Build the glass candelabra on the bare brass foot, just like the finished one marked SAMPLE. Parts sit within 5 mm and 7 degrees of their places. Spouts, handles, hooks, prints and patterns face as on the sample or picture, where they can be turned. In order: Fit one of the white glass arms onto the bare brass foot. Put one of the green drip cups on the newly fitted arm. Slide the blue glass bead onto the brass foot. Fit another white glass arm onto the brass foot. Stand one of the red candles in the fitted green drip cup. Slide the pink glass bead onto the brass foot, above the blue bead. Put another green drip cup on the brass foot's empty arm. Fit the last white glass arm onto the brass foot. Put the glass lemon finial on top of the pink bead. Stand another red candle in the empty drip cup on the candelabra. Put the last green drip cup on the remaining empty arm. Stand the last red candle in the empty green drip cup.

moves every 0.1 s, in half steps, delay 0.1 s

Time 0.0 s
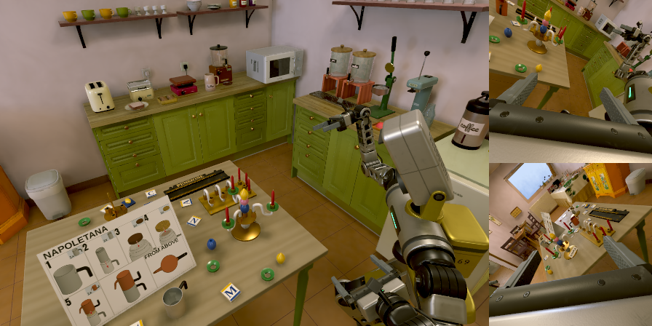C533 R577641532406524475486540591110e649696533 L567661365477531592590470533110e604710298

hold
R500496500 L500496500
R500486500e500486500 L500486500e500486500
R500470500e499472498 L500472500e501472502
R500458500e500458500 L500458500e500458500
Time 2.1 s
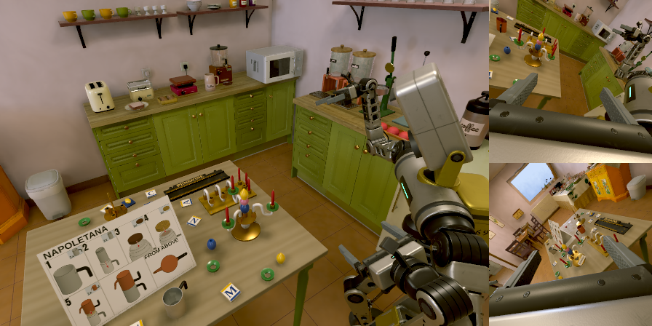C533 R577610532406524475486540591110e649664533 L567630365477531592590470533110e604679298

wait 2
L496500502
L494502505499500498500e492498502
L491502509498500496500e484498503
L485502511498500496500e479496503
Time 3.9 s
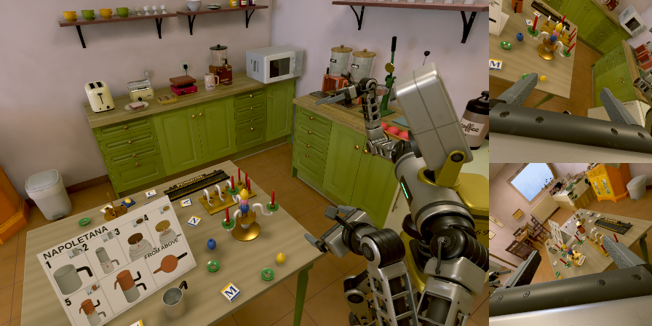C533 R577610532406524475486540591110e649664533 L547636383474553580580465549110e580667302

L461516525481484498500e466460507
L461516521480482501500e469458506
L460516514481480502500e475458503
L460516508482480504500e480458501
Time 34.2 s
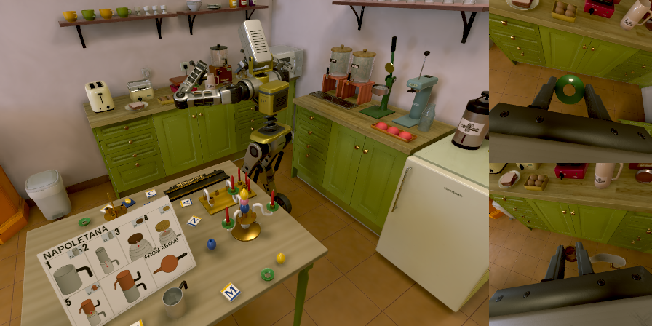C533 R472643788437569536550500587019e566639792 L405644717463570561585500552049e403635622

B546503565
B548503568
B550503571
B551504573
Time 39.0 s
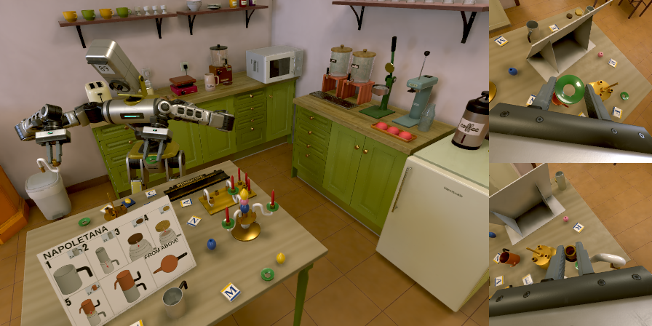C533 R304644478518569430403500475019e235639543 L401644479482570431403500524049e471635545

R498500500
hold
hold
R515508503500494500500
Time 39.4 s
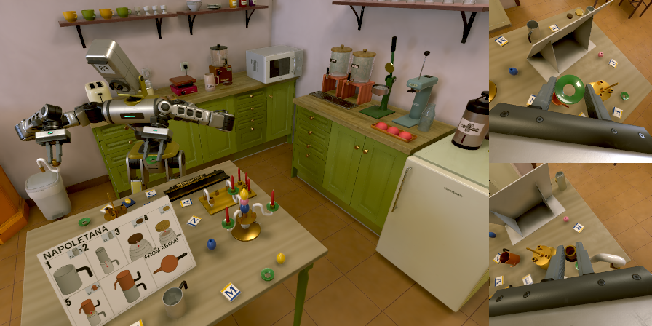C533 R304644478518569430403500475019e235639543 L401644479482570431403500524049e471635545

R532516507500488500500
R557528513500480500500
R576538517500472500500
R589544520500466502500
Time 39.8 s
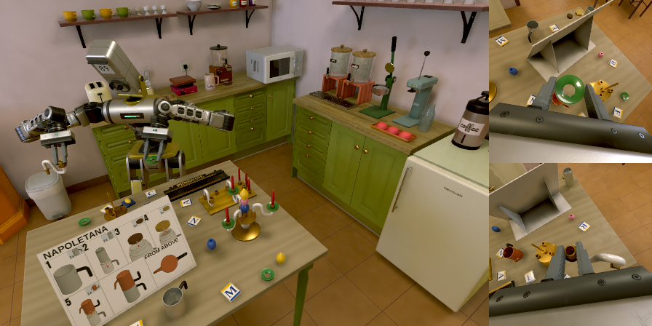C533 R311647479524569431406500467019e237640541 L401644479482570431403500524049e471635545

R593546521500464502500
R594546523500464500500
R594548523500464500500
R594548523500464500500
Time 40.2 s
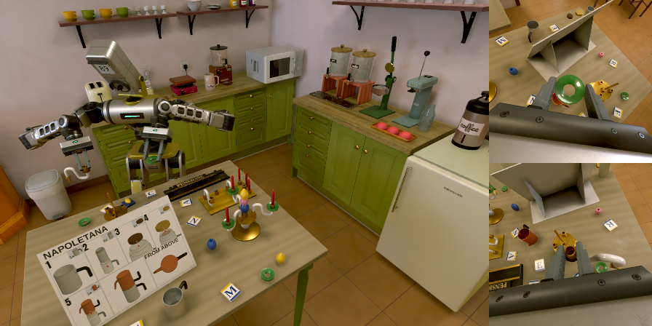C533 R331657484541569440418499443019e244647533 L401644479482570431403500524049e471635545

R594546523498464500500e544526469
R594546523498464500500e546526471
R592546524500464500500e551528472
R592548524500464500500e553526473
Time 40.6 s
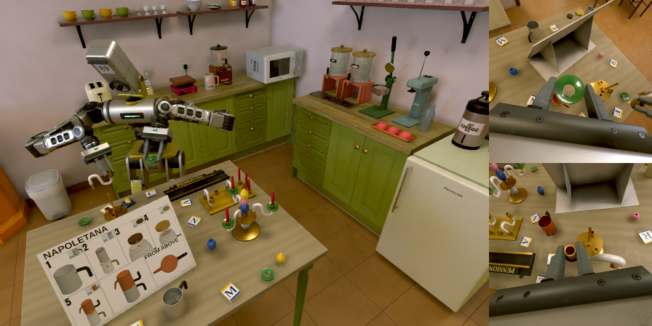C533 R351667489555569453436498423019e254653526 L401644479482570431403500524049e471635545

R587548523500464500500
R571550514500468500500
R550550503500474500500
R520542491500484500500
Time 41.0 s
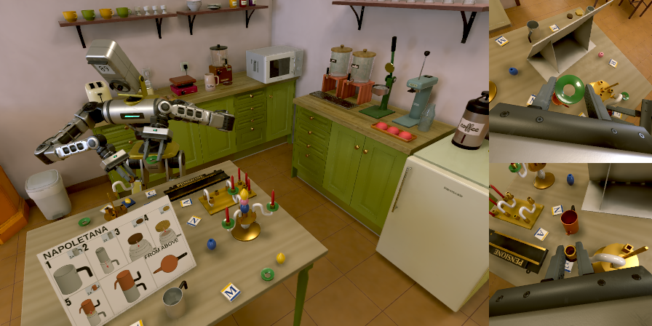C533 R370678493565569469458498409019e265659521 L401644479482570431403500524049e471635545

R498528484
R491516488
hold
hold
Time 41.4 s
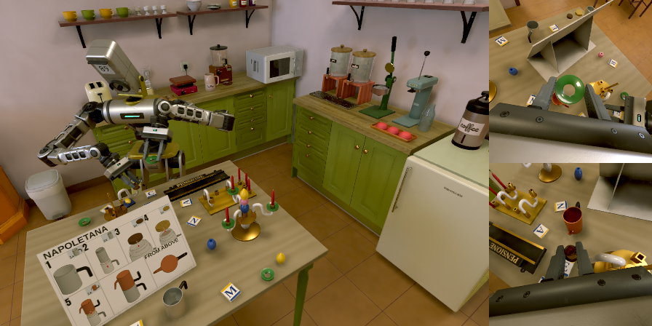C533 R372685491567569474465499406019e266661522 L401644479482570431403500524049e471635545

hold
R500500498
R499506496498500500500
R499510496
R500512498
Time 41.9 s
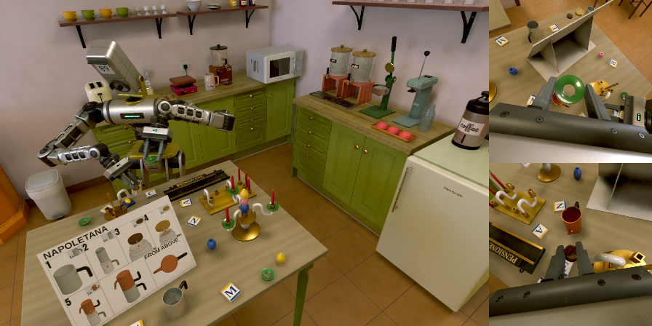C533 R372686491567569473465498406019e266662522 L401644479482570431403500524049e471635545

R500510500
R500510500
R498512500
R498512499
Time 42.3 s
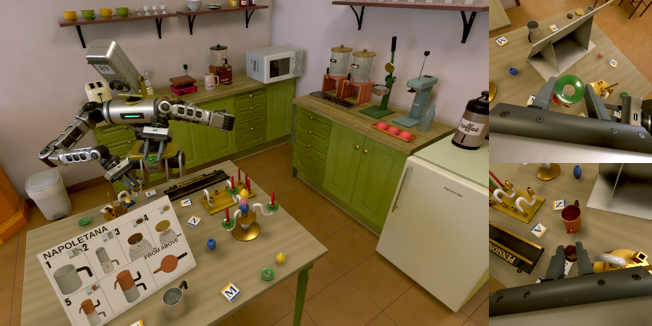C533 R372688491567569473465498406019e266663523 L401644479482570431403500524049e471635545

R500512498
R500512498
R498512499
R498510499
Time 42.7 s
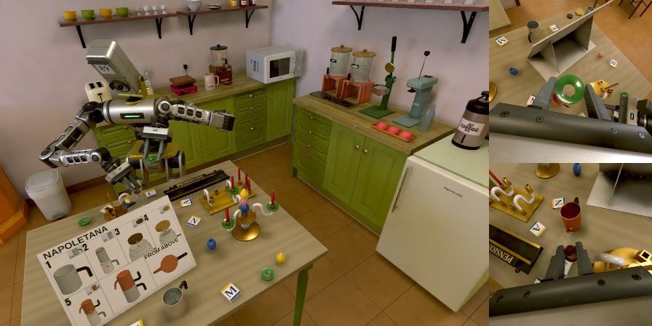C533 R372691490567569473465498406019e266664523 L401644479482570431403500524049e471635545

hold
hold
R500502498500500502516
hold
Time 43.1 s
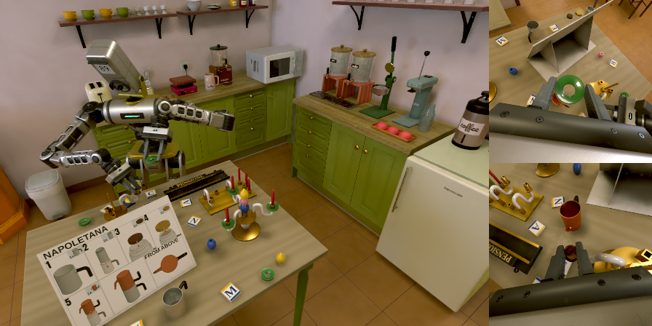C533 R372692490567569473465498406019e266665524 L401644479482570431403500524049e471635545

hold
R500498502
hold
hold
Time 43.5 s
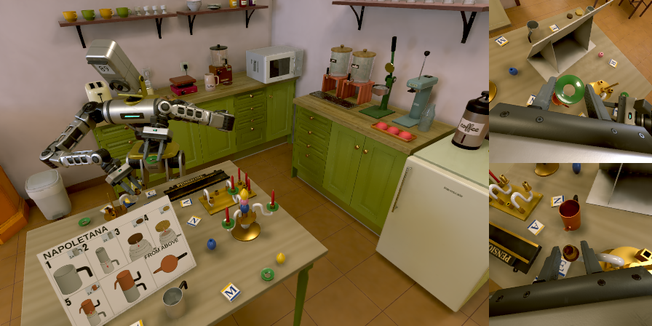C533 R372692490567570474465498406035e266665523 L401644479482570431403500524049e471635545

R491488504 L492506502500506500500
R478474509 L484516504500512500500
R460454514500502500500 L475526508500522500500
R448440516500504500500 L465536510500530500500
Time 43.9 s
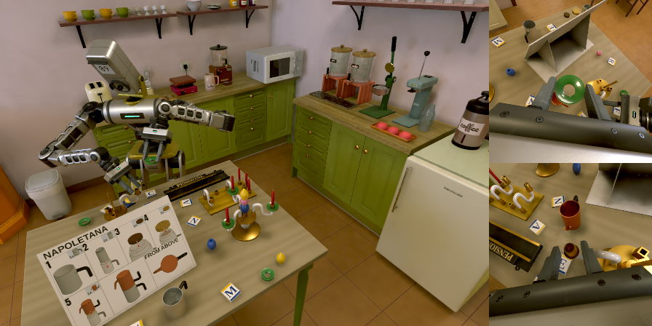C533 R369689491567570473465498406035e264663524 L400645479479570432404500528049e471636545

R435434511500512500500 L460540512498536500500
R426436499500520500500 L458542514498538500500
R425442489502528500500 L458544514500538500500
R428450482502534500500e456464525 L458544514500536500500
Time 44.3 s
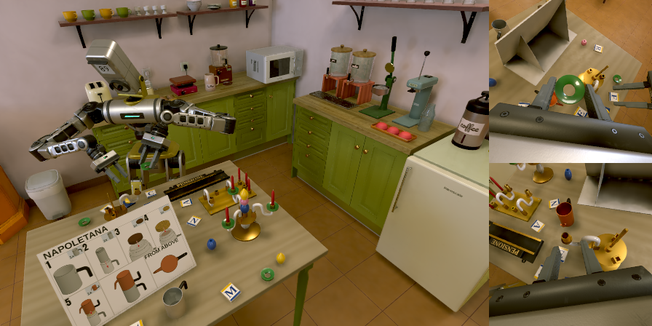C533 R358677493565569469459498409035e253656528 L393652481465569437413500549049e472640548

R429456478502536500500 L458544514499536502500
R427456476500536502500 L460542514498538500500
R427456478500536502500 L460544514500538500500
R427456478502536500500 L460544515500536500500
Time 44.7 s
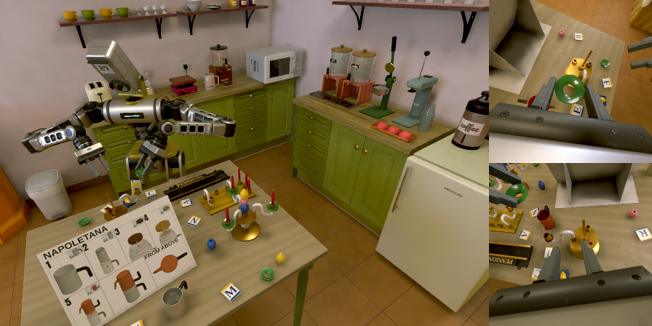C533 R340665489553570452435499424035e244649534 L382663485447569451432500574049e471644548

R427456478502536500500 L459544516500536500500
R428456480502536500500 L460544515498536500500
R428456480502536500500 L462550515498536500500
R428456480500536500500 L468556514500532500500
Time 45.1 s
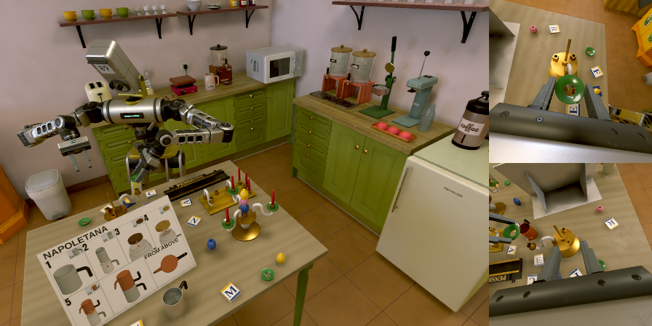C533 R324655484539570441417500445035e239643538 L373673488435569467455501589049e469649545

R430460482500534502500 L480552509500522500500
R434462483502530501500 L491542504
R452470487502524500500 L499522502500502500500
R467480491500516500500
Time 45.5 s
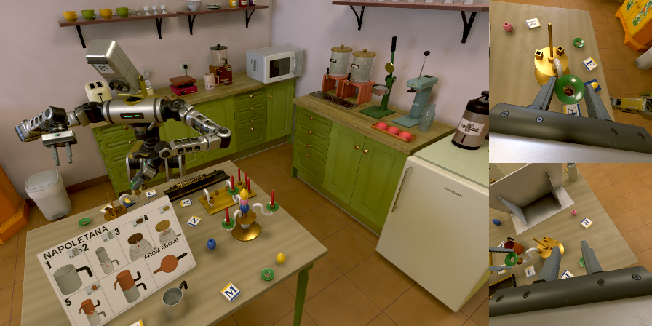C533 R308646480523571434405500468035e236639542 L369684490431569478470501596049e466655543

hold
R496498499500502500500
hold
L500500500
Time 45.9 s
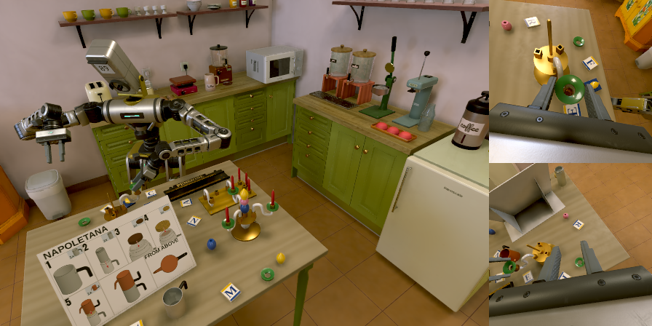C533 R304644479518571432403500475035e235637542 L369685490431569478470501596049e466655543

hold
L500504500
L500510502498500499500
L500512502
L500510500
L502510500
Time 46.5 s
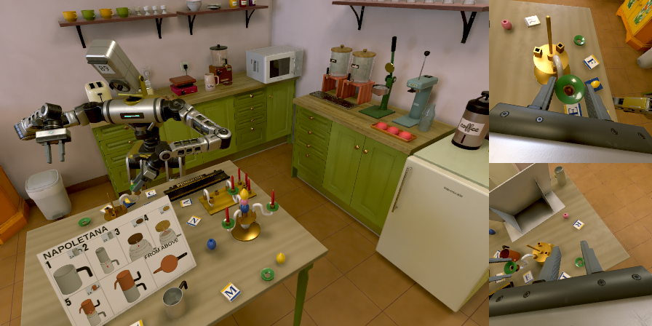C533 R304644479518571432403500475035e235637542 L369686491431569477470502596049e466656544

L500512500
L500512500
L500512500
L500512500
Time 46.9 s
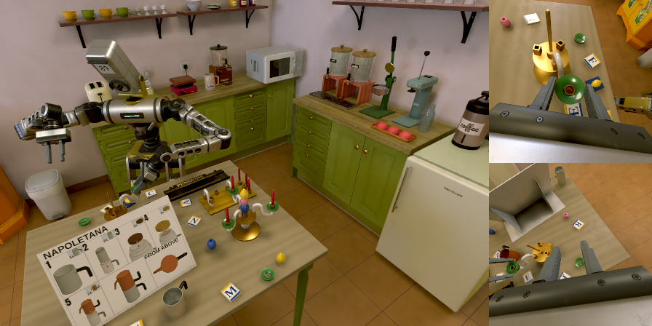C533 R304644479518571432403500475035e235637542 L369689491431569477470502596049e466657544

L500510500
L500510500
L500510500
L500508500e502496500
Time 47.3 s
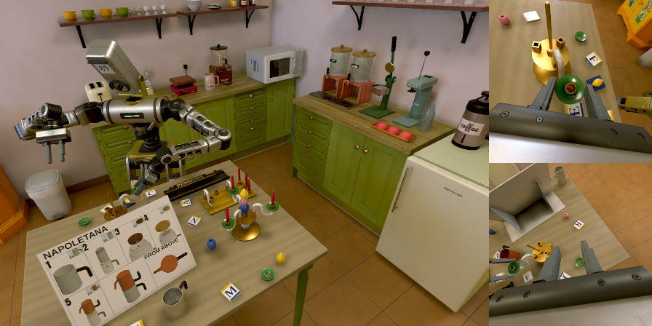C533 R304644479518571432403500475035e235637542 L369691490431569477470502596049e466657544

Re499492502
hold
L500502500
L500502500500500500519
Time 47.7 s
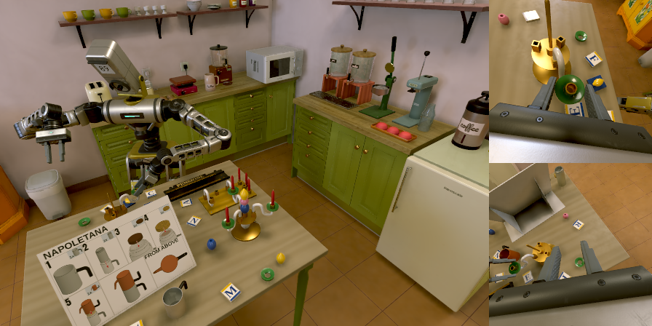C533 R304644479518571432403500475035e235637543 L369692490431569477470502596049e466657544

hold
hold
hold
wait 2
L509488504
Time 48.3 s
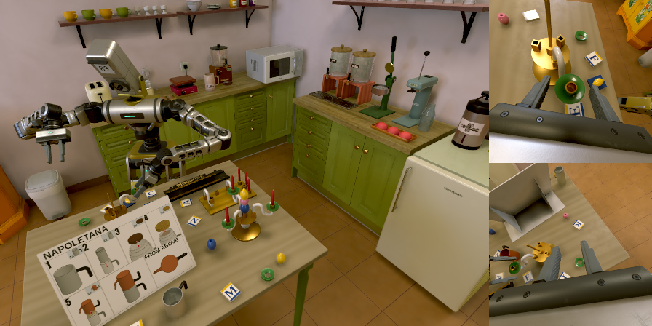C533 R304644479518571432403500475035e235637543 L369692490431569477470502596068e466657544

L522474507
L542456511
L556446511502496500490
L568456500500486500500
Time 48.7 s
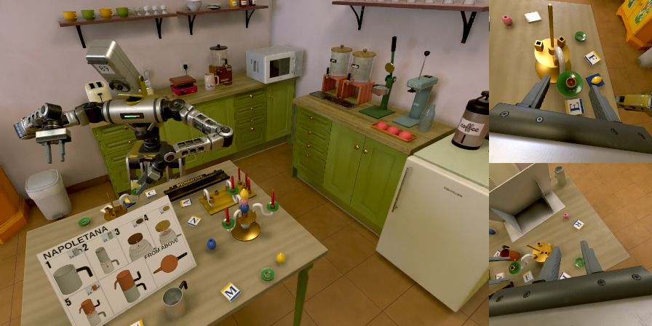C533 R304644479518571432403500475035e235637543 L374687492431569477470502595068e469654548

L572476485500478500500
L570500473500470502500
L564516464500466502500
L561524461502464500500
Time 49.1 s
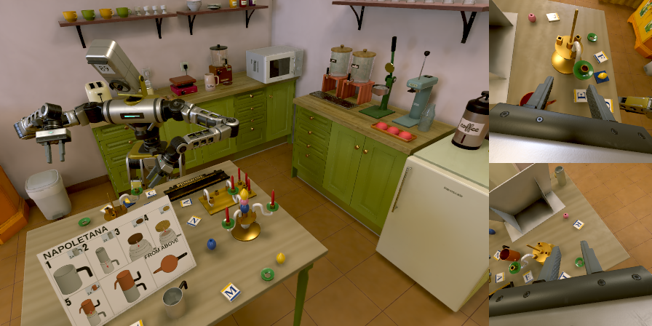C533 R304644479518571432403500475035e235637543 L389681489435568467456502590058e476648558

L563524461502464500500
L563522463500464500500
L564522464500464500500
L563522463500464500500
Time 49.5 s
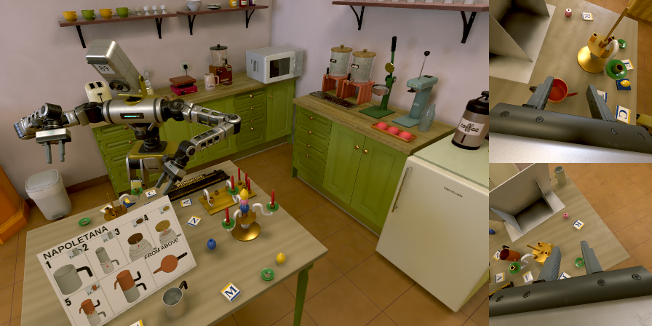C533 R304644479518571432403500475035e235637543 L402686481446569451433501575058e478646564

L563524463500464500500
L564522464500464500500
L564522466500464500500
L564522464500464498500
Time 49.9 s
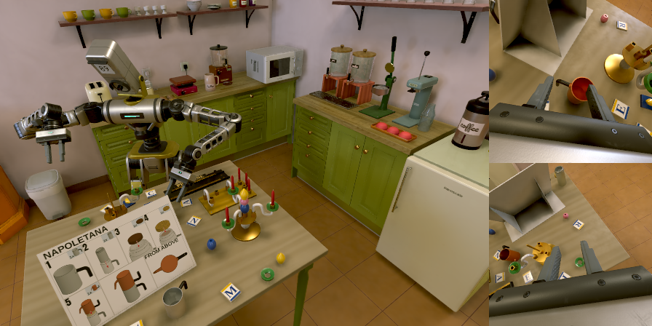C533 R304644479518571432403500475035e235637543 L416691473461569439416500554058e479646566

L564522464500464498500
L564522464500464500500
L566522466500464500500
L564524468500464500500e495508487
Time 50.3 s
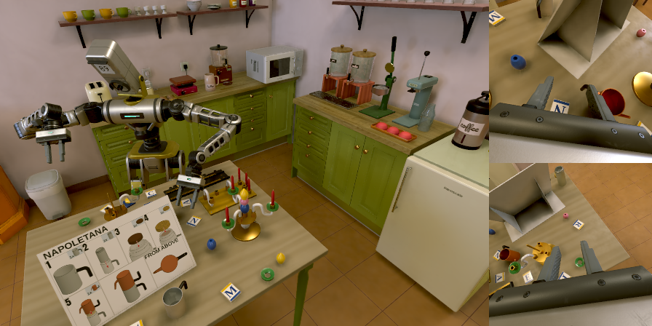C533 R304644479518571432403500475035e235637543 L430696465479569430404500529058e478648565

L564522468500464500500
L566520466500462500500
L564524466500464500500
L559536463500468500500
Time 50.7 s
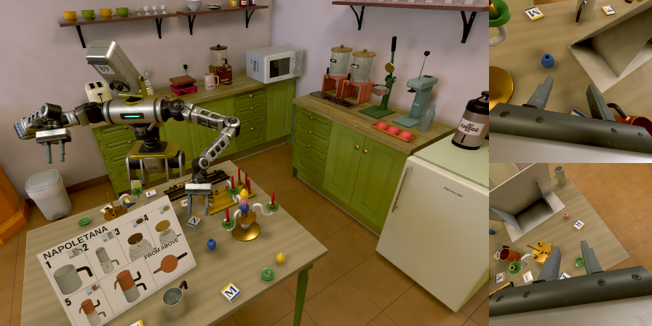C533 R304644479518571432403500475035e235637543 L445701458499569427400500502058e477651562

L552544459500472500500
L533540466500482500500
L515530476
L504516489
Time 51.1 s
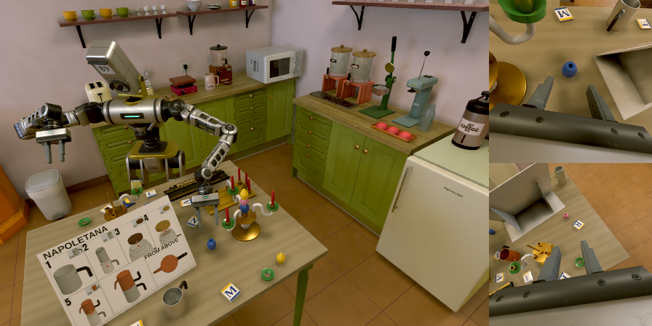C533 R304644479518571432403500475035e235637543 L455709450513569429402500482058e473657556

L500506498
hold
hold
L502508491
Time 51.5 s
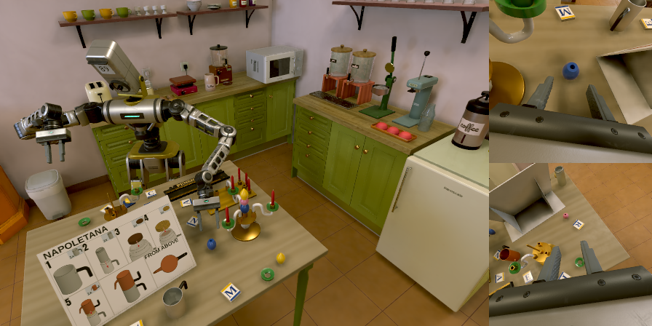C533 R304644479518571432403500475035e235637543 L456711449513569429402500482058e472658555

L506516480
L505526468
L505534462
L507536461
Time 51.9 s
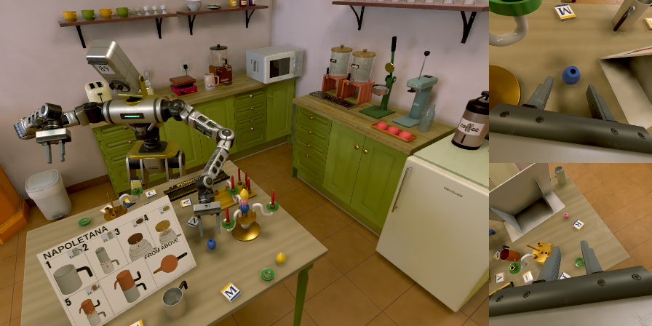C533 R304644479518571432403500475035e235637543 L457716444513569429402500482058e469660551

L508532465
L506524472
L504518481
L503514487
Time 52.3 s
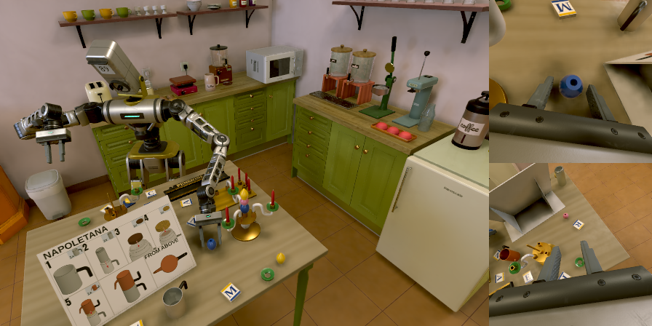C533 R304644479518571432403500475035e235637543 L458722437513569429402500482058e463664545

L502510489
hold
hold
hold
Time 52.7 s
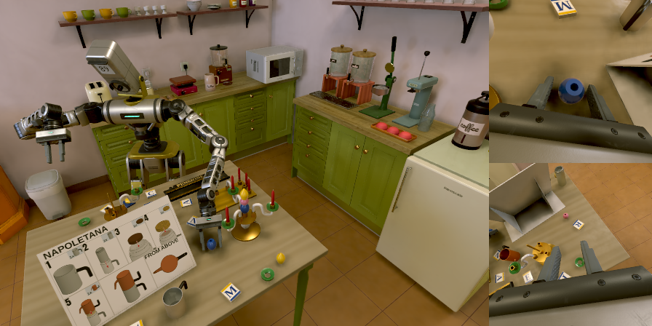C533 R304644479518571432403500475035e235637543 L459724435513569429402500482058e461665543

L500500500498500500471
hold
hold
hold
hold
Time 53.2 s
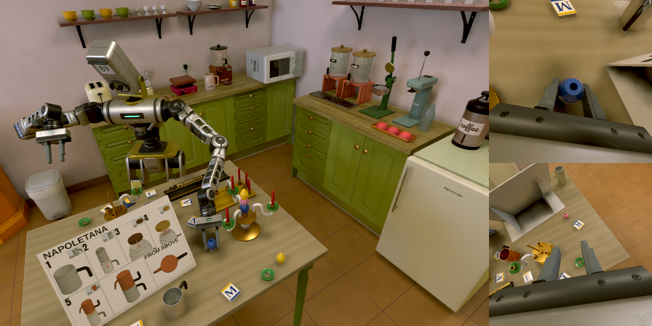C533 R304644479518571432403500475035e235637543 L459724435513568428402499482038e461666543

hold
L500482500
L497462503
L487442515500502500500e526470514
L475434533502504500500
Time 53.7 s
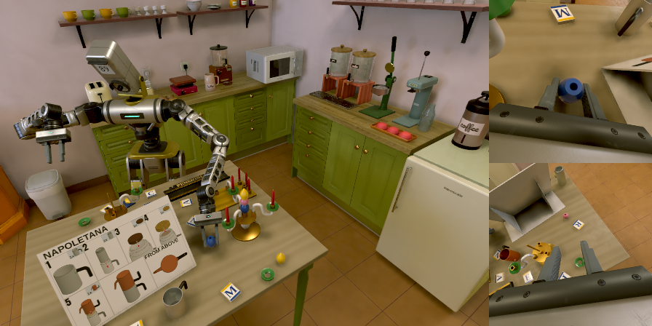C533 R304644479518571432403500475035e235637543 L458719435513568428402499482038e462664544

L458442555502508500500
L443454571500510500500
L437462581500512500500
L433466582500512500500
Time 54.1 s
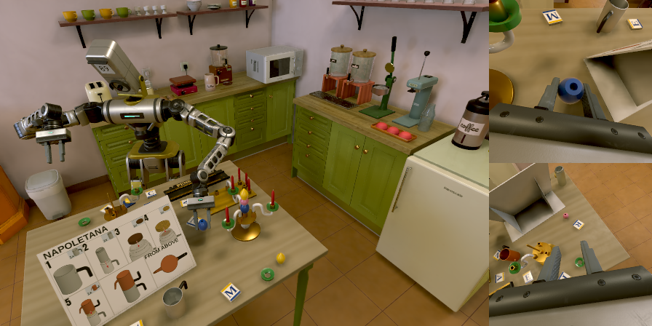C533 R304644479518571432403500475035e235637543 L448707448509568428401500488038e470658552

L433466582500512500500
L432464580500512502500
L428464577500512502500
L422462572500512500500
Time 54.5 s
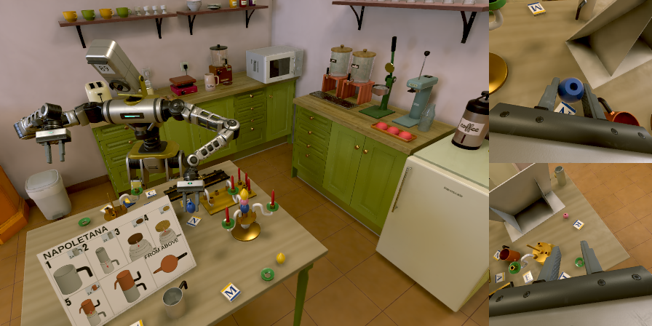C533 R304644479518571432403500475035e235637543 L434699466502568427400500497038e476653562

L416460561500514500500e501490498
L409460550502514500500
L404458537502514500500
L399458526500514502500
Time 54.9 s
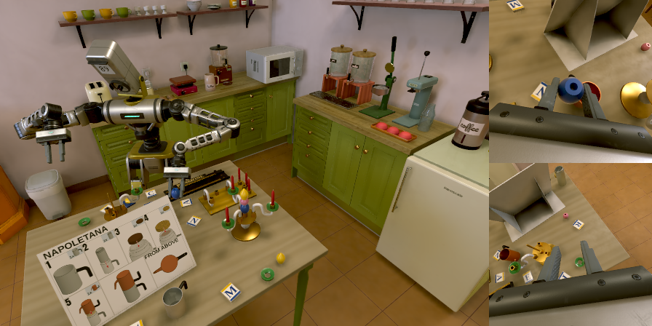C533 R304644479518571432403500475035e235637543 L415690478495569427400500507038e477651562

L398458510500514502500
L397460498500514500500
L396460487500512500500e436516410
L396462479500512500500
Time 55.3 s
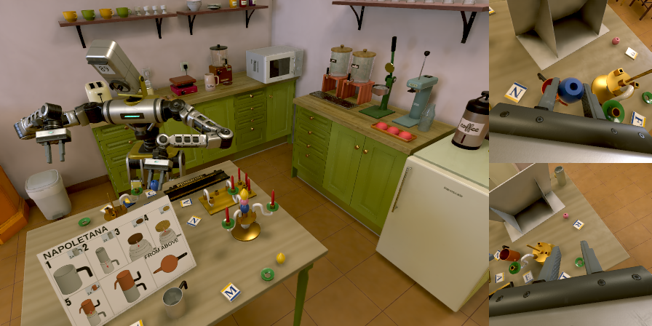C533 R304644479518571432403500475035e235637543 L392681480487569428401500517038e468657547

L399462470500512500500
L400464468498512500500
L400464466498512500500
L402466468500512502500
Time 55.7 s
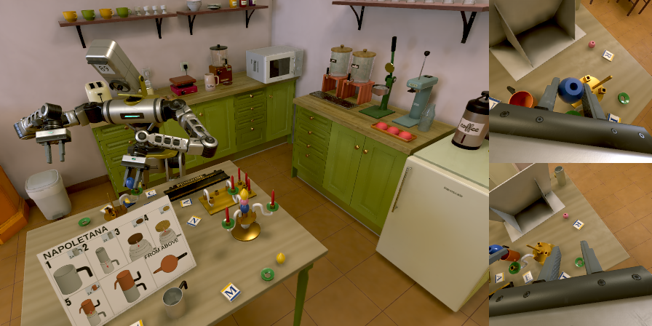C533 R304644479518571432403500475035e235637543 L370673474481568430403500525038e450658528

L409474470500510502500
L420488474498510500500
L446506482
L473522492500504500500
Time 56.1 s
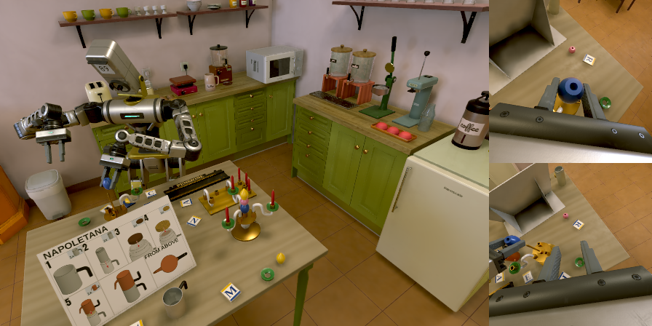C533 R304644479518571432403500475035e235637543 L351669467476568431405500533038e433656518

L491518498500502502500
hold
L502500500
hold
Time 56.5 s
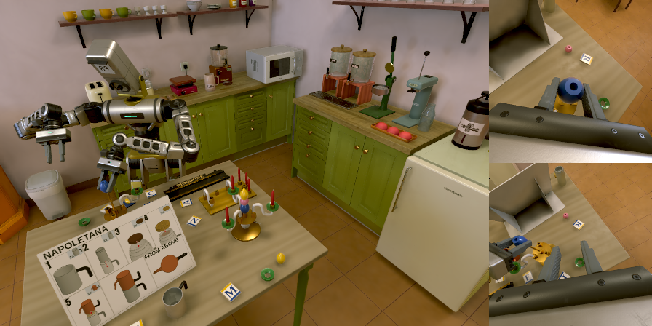C533 R304644479518571432403500475035e235637543 L349672467475568431406499534038e430657518

hold
L502504500
L502510501
L500514502
L500516500
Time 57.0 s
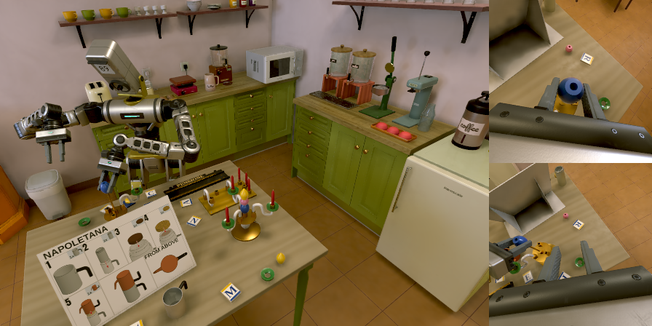C533 R304644479518571432403500475035e235637543 L350673467475568432406499534038e431658518

L500518500
L500524500
L500538500
L500554500e507518511
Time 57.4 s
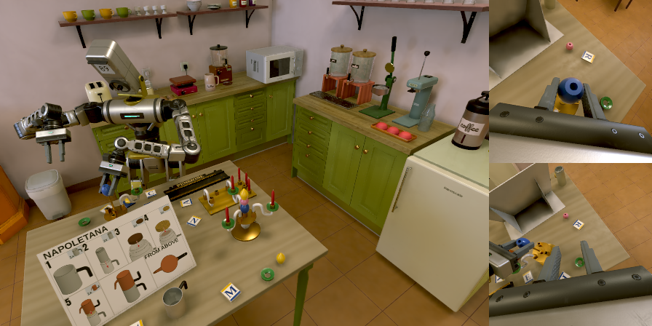C533 R304644479518571432403500475035e235637543 L350677467475568432406499534038e431660519

L500562500
L502562500
L502556501
L502546501
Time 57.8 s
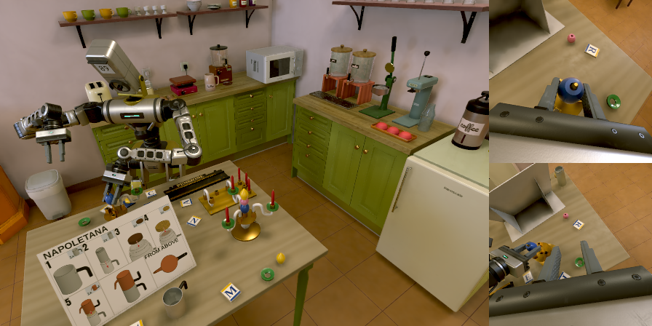C533 R304644479518571432403500475035e235636543 L350690467475568432406499534038e432665522

L500532500
L500520500
L500508500
hold
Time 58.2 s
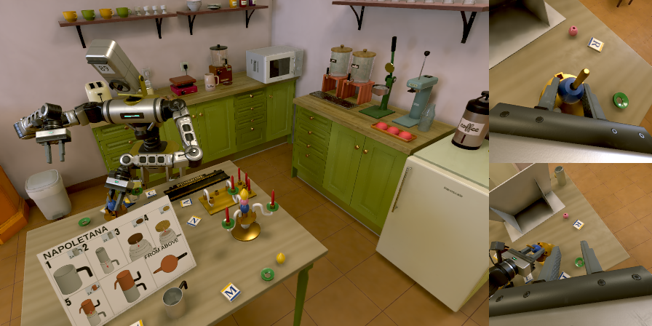C533 R304644479518571432403500475035e235636543 L350697467475568431406499534038e433669524

hold
L500504502500500500520
hold
hold
